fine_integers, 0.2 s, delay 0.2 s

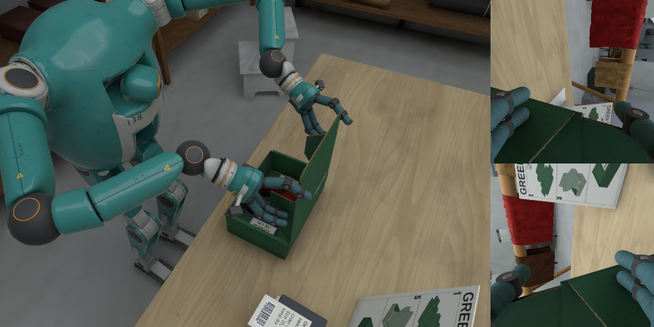R 668 -133 1042, 88 22 -42, -40 -12 -91, 89, tips 0 -53 146, 12 52 147, -12 55 146. L 667 129 1046, 88 -24 -41, 40 -11 91, 88, tips 0 53 146, 12 -51 147, -12 -53 146. Base. Camera 795 -555 1674, -33 57 -75, 88 48 -1
66768,-13279,104152,-16708,12838,-8405,8883,0,-5265,14588,1152,5177,14685,-1151,5478,14613,66663,12919,104577,16673,12683,8236,8803,0,5289,14565,1152,-5125,14690,-1151,-5325,14622,0,0,0

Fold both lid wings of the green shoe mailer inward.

66455,-12785,103581,-17182,13193,-7456,6975,0,-3962,14588,1151,4078,14685,-1152,4200,14708,66317,12586,104011,17234,13033,7364,6879,0,3990,14565,1152,-4025,14690,-1152,-4041,14719,-2,0,-1
